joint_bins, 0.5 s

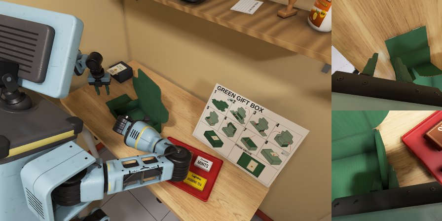R joints 100 38 -97 123 32 -94 107, 493 -172 29, 57 -19 -80, -33 -95 0, 9. L joints 106 37 -77 96 80 -97 94, 538 189 103, 0 0 -100, 61 -80 0, 43. Torso joints 387. Base. Camera 4 -620 902, 56 40 -72, 58 -82 0

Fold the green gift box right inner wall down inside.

131 139 127 127 128 139 122 19 132 114 125 96 126 133 40 53 127 128 128 128
